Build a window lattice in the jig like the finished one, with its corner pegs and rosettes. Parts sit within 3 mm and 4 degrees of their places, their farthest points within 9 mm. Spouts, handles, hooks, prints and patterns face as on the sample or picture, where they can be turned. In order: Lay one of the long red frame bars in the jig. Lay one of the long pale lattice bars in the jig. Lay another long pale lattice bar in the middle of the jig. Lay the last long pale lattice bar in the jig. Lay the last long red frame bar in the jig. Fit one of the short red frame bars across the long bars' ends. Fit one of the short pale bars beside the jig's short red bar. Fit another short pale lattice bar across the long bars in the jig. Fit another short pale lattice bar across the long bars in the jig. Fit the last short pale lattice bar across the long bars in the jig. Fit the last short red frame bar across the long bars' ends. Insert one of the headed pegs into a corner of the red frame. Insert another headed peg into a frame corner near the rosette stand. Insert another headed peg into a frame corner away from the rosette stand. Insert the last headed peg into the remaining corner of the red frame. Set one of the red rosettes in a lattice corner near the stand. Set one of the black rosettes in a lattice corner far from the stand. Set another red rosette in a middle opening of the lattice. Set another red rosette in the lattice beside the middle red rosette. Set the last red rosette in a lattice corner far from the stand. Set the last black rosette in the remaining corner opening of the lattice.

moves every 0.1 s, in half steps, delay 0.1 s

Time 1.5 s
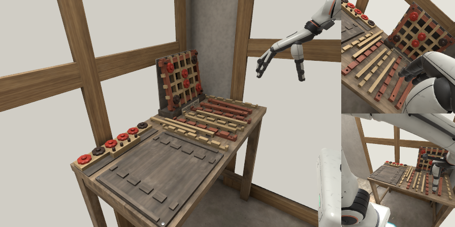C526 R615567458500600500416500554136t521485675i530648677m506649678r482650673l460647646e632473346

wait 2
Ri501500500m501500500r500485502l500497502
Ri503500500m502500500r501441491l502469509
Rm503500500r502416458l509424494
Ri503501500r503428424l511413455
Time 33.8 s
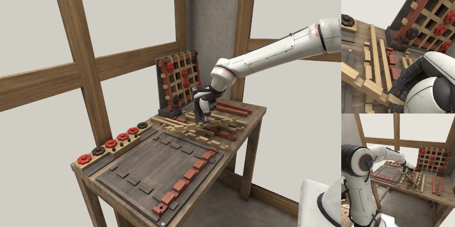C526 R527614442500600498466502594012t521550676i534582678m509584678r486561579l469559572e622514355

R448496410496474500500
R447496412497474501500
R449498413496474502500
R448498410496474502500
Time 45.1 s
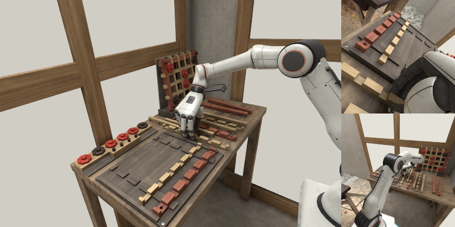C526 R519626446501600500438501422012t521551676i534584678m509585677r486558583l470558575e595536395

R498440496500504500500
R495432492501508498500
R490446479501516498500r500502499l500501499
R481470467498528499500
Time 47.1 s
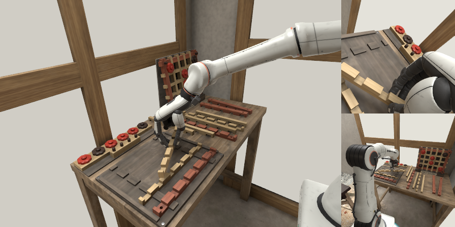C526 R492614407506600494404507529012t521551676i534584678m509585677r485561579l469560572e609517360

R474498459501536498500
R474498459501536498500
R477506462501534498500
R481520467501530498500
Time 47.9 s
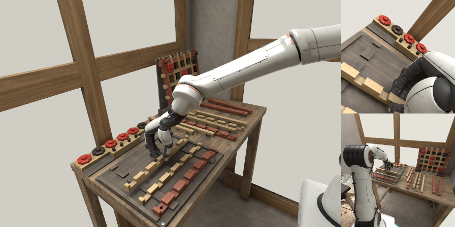C526 R484622395505600492421509561012t521551676i534584678m509584677r485561579l469560572e603518357

hold
hold
hold
R503498502
hold
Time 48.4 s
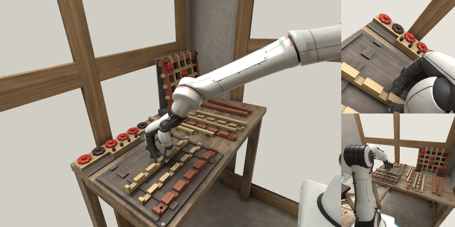C526 R484622395505600492421509561012t521551676i534584678m509584677r485561579l469560572e603518357

hold
R504498500504502505500
R506498499506504509500
R505502496
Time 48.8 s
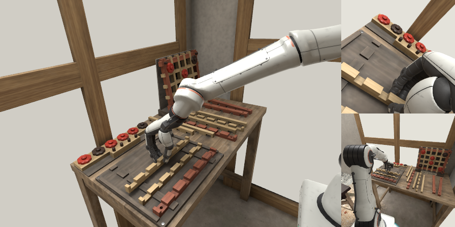C526 R484622395501600495422504562012t521551676i534584678m509584677r485561579l469560572e605518356

R503506499
R503508502503500499500
R503504502
R501502503503500499500
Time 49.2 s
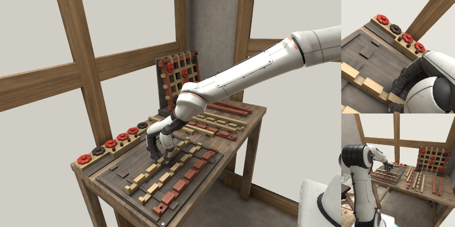C526 R484624395501600496422503562012t521551676i534584678m509584677r485561579l469560572e605518356

R500500504503500502500
R501500503504500505500
R501500503505500508500
R502502501506500509500
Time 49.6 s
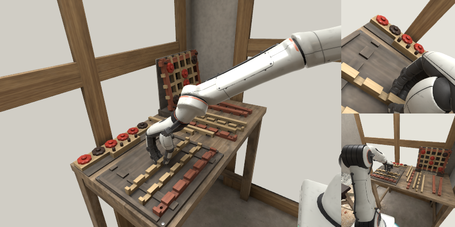C526 R484624395498600500422499562012t521550676i534583678m509584677r485561579l469560572e605518355

R503504499507500507500
R503506499504500505500
R502506501
hold
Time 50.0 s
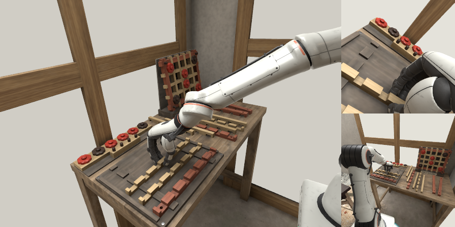C526 R484625395495600502422495562012t521551676i534583678m509584677r485561579l469560572e606517355

hold
R501500503t502516495i498492497m500493497
Rt500499500i500499500m500499500
Ri500501500m500501500
Rt500499500i500502500m500502500
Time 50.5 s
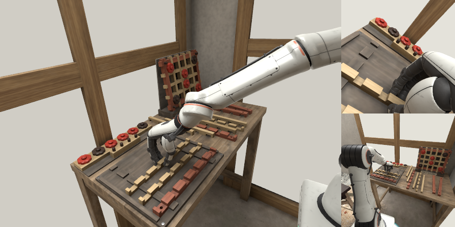C526 R484625395495600502422495562015t521548677i534584678m509584678r485561579l469560572e606517355

Rt500499500i500503500m500503500
Rt500499500i500503500m500503500
Rt500496499i500504500m500503500r500498505l501497503
Rt500495499m500502500l500498504
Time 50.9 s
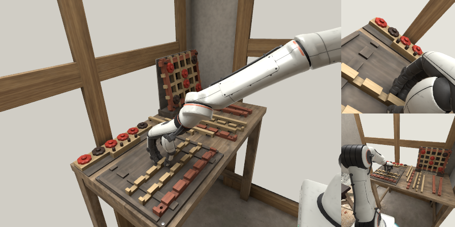C526 R484625396495600502422495562021t521546677i534588678m509588678r486561580l469559573e606517355

Rt500497500m500502500r500497510l501497508
Rr500499506l501499504
Rr500500505l501500502
Rr500500503l500500502
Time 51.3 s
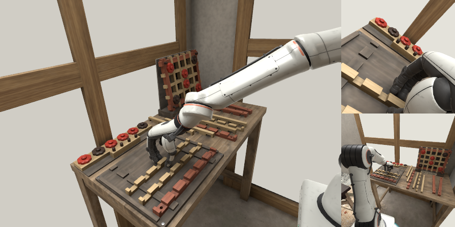C526 R484625396495600502422495562026t521543677i534589678m509590678r486558589l469557579e606517355

Rr500500503
Rr500500503
R503486499r500499502l501500502
R503466499r500499502l501500502
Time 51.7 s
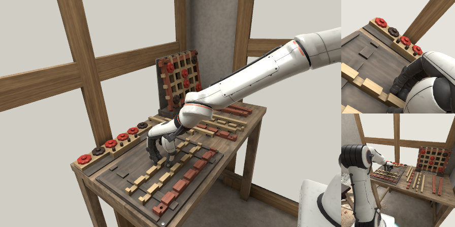C526 R484624395495600502422495562026t521543677i534589678m509590678r486558593l469556582e607517355

R507450507500504500500
R517444522500510500500l500499502
R529454540498520499500t500501500
R540478556498530499500t501509498i499497499m500497499r500500499l501500500
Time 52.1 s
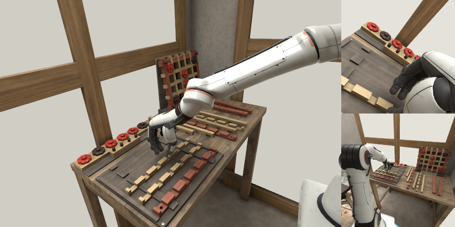C526 R487614400495600502427495569025t521543677i534589678m509590678r486557594l469555584e612516354

R547494568500534500500t500503500i500498500m500498500r500501500l501500500
R550500570500536500500t501505499i500498500m500498500r500500499
R550500570498536499500t501514495i499493498m500493497r500500497l500500498
R550500570499536497500t500499500i500501500m500501500r500499500l500500501
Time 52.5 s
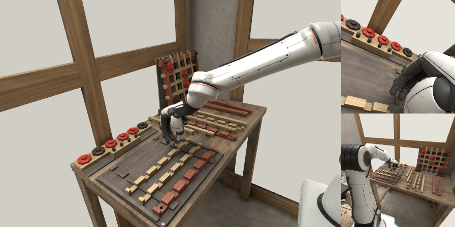C526 R499613417495600501451497587008t522555674i533584677m509584676r486557592l470556583e614515355

R550500570501536498500t500507498i499497499m500497499r500500499l500500499
R550500570501536498500t501511496i499494498m499494498r500501496l500501497
R550500570501536498500t502520493i499490497m499490496r500500496l501501496
R550498570501536498500t499491503i501505502m500503502r500500502l501500502
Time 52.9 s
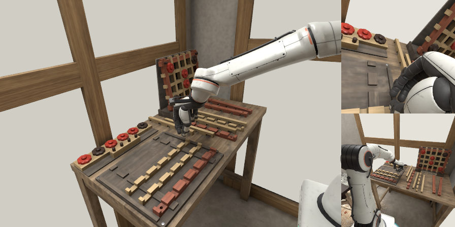C526 R510613432496600502476497597000t523565670i532579675m508578674r486557589l470557580e613516357

R548498569501536498500t499493503i501504501m501503502r500500502l501499502
R549500572501538498500t499484506i501505503m501507504r500500503l500500503
R549502572499538497500i500501501r500500502l500500502
R550500570499536497500
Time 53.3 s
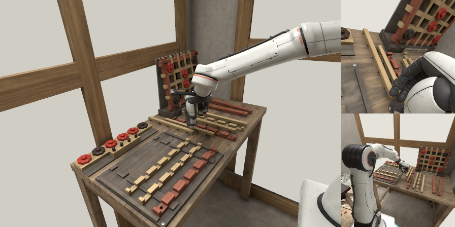C526 R521613447497600501504499600015t522549677i533585678m509585678r486557593l470556584e611517361

R550500570501536498500t500497500
R550500570501536498500
R548500569501536498500
R549500572501536498500
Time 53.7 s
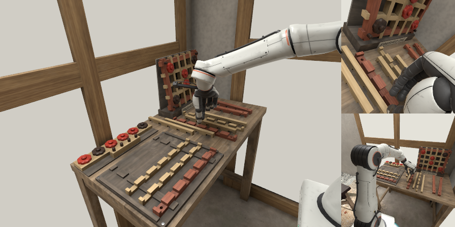C526 R532613462497600501531500595017t522547676i533585678m509586678r486557594l470556585e607519367

R550500570499536497500
R550500570499536497500
R545504567501534498500
R541512559501530498500
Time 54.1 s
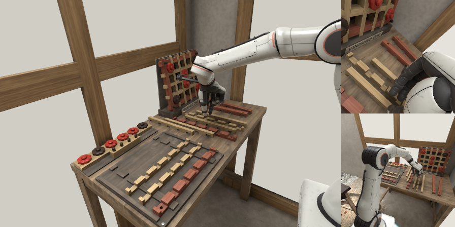C526 R542614477498600501555500584017t522547676i533585678m509586678r486557594l470556585e602523375

R533522545501524498500
R518530524501512498500
R507526507500504500500
R503512499
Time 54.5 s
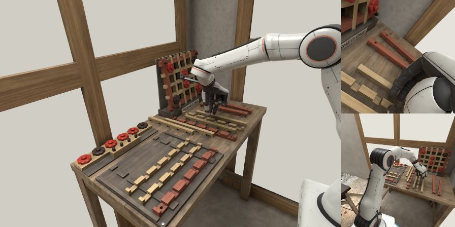C526 R546620482499600500562501579017t522547676i533585678m509586678r486557594l470556585e599526381

hold
hold
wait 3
R501500498
hold
